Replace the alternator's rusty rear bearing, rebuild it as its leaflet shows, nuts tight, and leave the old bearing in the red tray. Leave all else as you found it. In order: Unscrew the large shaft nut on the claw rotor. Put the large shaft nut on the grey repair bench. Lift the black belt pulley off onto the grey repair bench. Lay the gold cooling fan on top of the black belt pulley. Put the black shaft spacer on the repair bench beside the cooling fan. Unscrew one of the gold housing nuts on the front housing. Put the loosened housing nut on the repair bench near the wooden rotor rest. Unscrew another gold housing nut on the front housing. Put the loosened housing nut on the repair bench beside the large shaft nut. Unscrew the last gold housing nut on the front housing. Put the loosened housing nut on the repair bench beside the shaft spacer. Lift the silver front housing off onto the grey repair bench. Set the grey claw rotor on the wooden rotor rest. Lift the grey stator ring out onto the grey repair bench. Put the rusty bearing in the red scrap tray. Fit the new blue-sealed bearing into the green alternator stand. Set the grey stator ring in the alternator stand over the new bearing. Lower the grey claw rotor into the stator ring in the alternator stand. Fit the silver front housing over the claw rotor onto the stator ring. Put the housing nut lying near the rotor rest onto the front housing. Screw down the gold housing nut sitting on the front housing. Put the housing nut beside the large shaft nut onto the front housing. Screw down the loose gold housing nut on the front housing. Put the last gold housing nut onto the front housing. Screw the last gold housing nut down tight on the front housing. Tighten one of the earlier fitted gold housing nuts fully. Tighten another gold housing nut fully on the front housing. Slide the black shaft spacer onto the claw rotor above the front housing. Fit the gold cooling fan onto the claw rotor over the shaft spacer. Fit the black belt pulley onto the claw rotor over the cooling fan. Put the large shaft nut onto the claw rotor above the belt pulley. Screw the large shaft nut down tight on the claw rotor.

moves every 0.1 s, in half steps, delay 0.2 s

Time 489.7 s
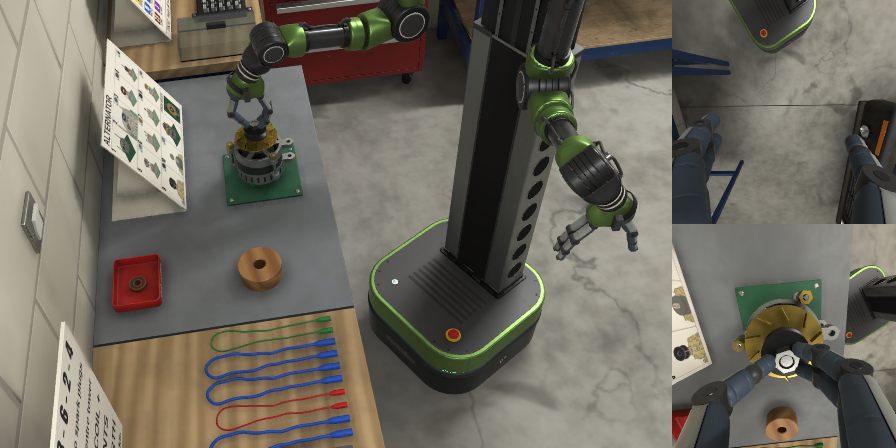C550 R440813599505600500600495505017t500483644i512517646m488518646e534762635 L623798480500600500600500505126t500575645i512426647m488426647e605761563

R501498504501640502500t500511496i500492497m500490497
R502498503501644502500t500513495i500491497m500489496
R502498503503644500500
R504498502502644499500t500514495i500490497m500488496
R502498503502618499500t500507497i500495498m500494498
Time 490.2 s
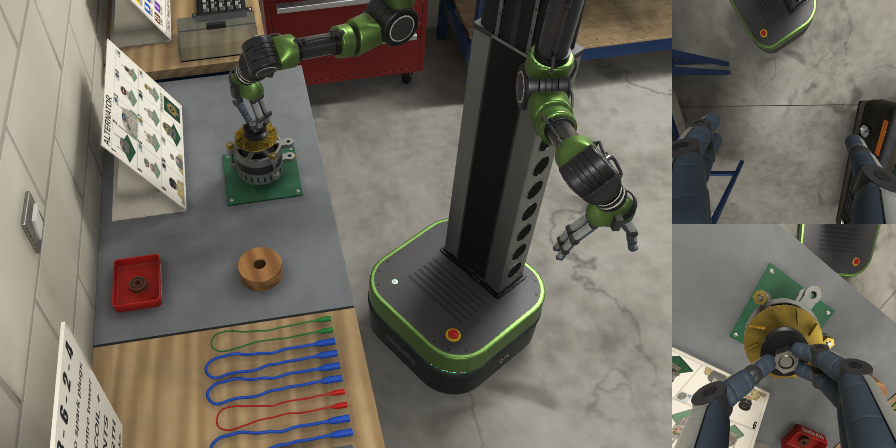C550 R441813600502600496558495419016t500483644i512516646m488517646e525762630 L623798480500600500600500505126t500575645i512426647m488426647e605761563

R502498503502572499500t500499500i500501500m500500501
Rt500498500i500502500m500502500
Rt500497500i500503500m500503500
Rt500497500i500503500m500503499
hold
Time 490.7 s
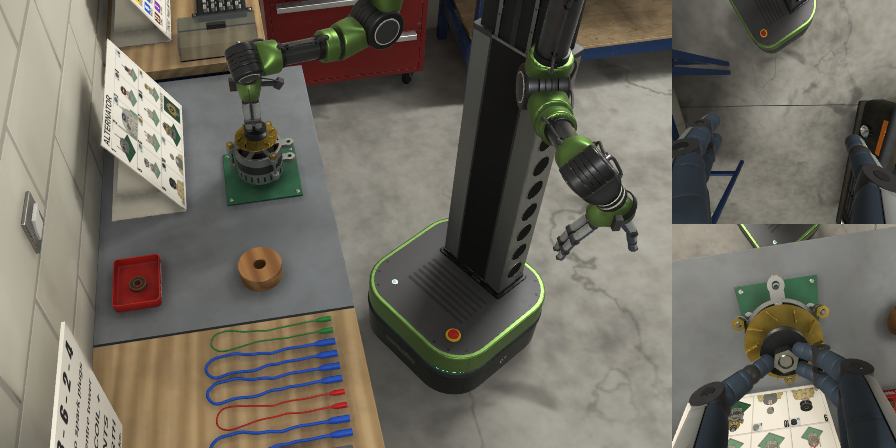C550 R441813600500600496510496401021t500481645i512518646m488519646e519760626 L623798480500600500600500505126t500575645i512426647m488426647e605761563

hold
Rt500499500i500502500m500501500
R503498500500492500500t500498500
R502498499500454500500t500498501m500501501
R502498499500410500500i500501501
R502498499500378500500
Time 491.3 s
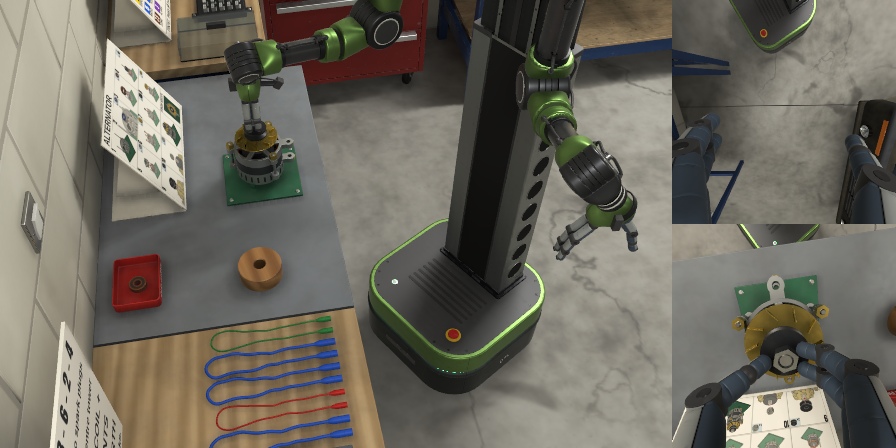C550 R441813600501600496517496402027t500477645i512522646m488522646e519760626 L623798480500600500600500505126t500575645i512426647m488426647e605761563

R501498502500364500500i500501500
R501498502500360503500
R501498502500360503500
R500500500500360503500
R500498500500366503500t500504500i500496500m500495500
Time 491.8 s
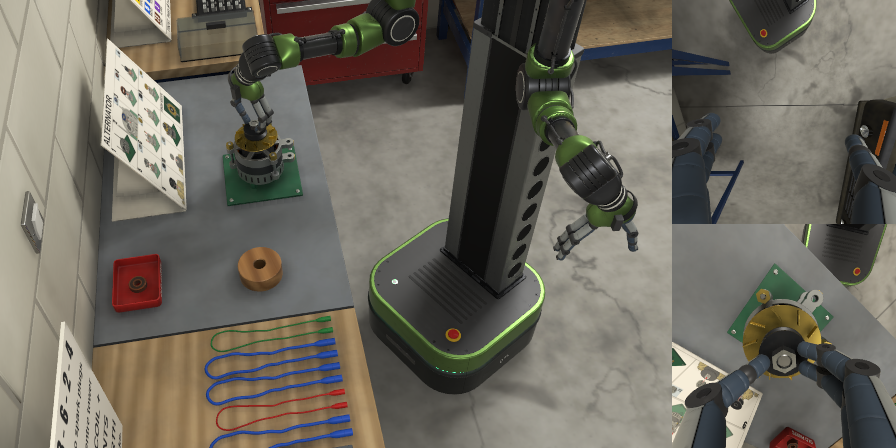C550 R441813600505600498590495457029t500476646i512523646m488523647e531762633 L623798480500600500600500505126t500575645i512426647m488426647e605761563

R497498500498404504500t500505500
R497498502498448504500t500505500i500496500m500494500
R497498502500482503500t500505500i500496500m500494500
R501500502500498500500t500505500i500500501m500494500
Rt500503500m500499500
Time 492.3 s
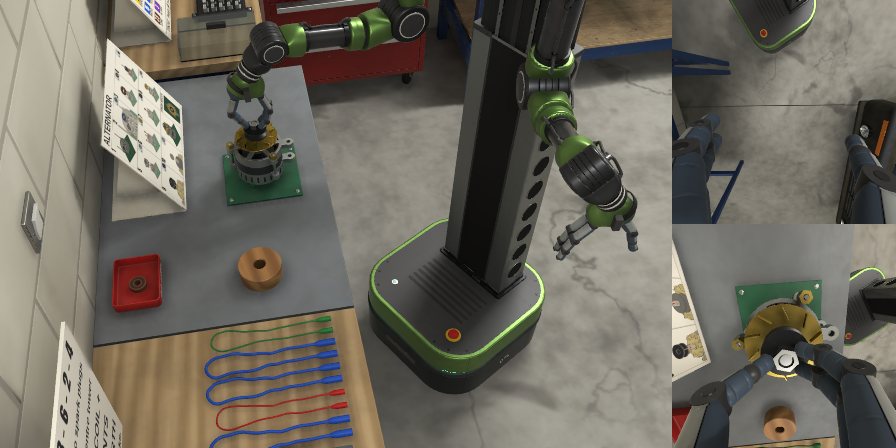C550 R440813599504600500598496519020t500482646i512520647m488517647e535762635 L623798480500600500600500505126t500575645i512426647m488426647e605761563

R501500502500508500500t500506498i500495498m500495498
R502500503500546500500t500511495i500489496m500490496
R503500505500590500500t500513494i500487495m500488495
R502498506500624500500t500514494m500488496
R502498506500636500500i500488496
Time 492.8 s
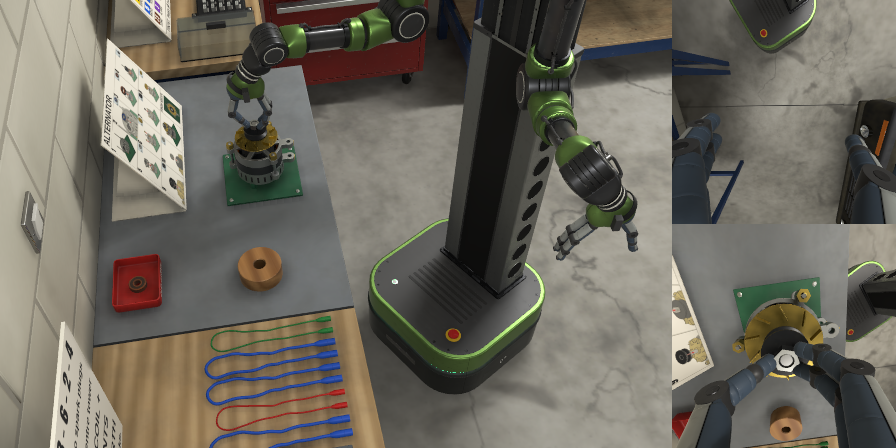C550 R441813599505600500600495496015t500484645i512518646m488515646e534762635 L623798480500600500600500505126t500575645i512426647m488426647e605761563

R502498506501642502500t500516494i500487496m500489496
R503498505503642500500
R505498504503642500500
R504498502502634499500t500512495i500490497m500491497
R504498502502596499500t500504499i500497499m500497499
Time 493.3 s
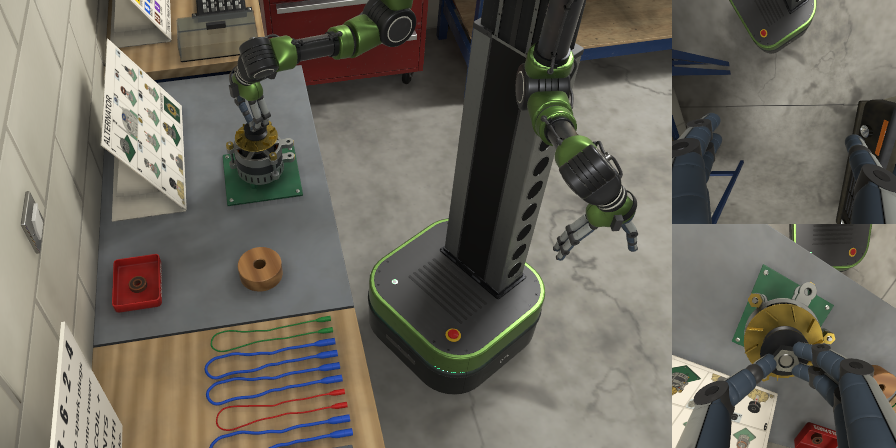C550 R441813600502600496549495413015t500484645i512518646m488514647e524761629 L623798480500600500600500505126t500575645i512426647m488426647e605761563

R504498502502542499500t500499500i500501500m500501500
R503498500500472500500t500498500i500502500m500502500
R502498499500414500500t500497500i500503500m500503500
R502498499500378500500t500496500i500504500m500504500
R500498500500362500500t500495500i500504500m500508500
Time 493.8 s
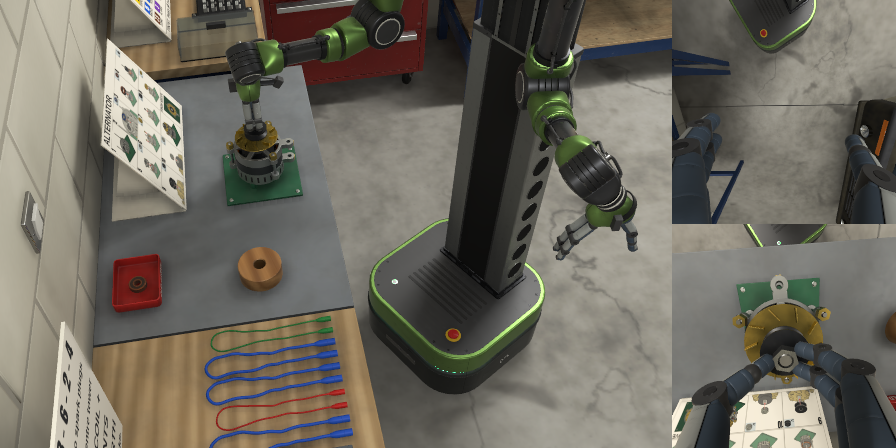C550 R441813600502600496530496405020t500481645i512520647m488517647e521761627 L623798480500600500600500505126t500575645i512426647m488426647e605761563

R500498500500358503500t500495500i500502500
R498498501500358503500m500504500
R500498500500358503500t500499500m500501500
R497498500498366504500t500505500i500495500m500495500
R497496500498404504500m500494500
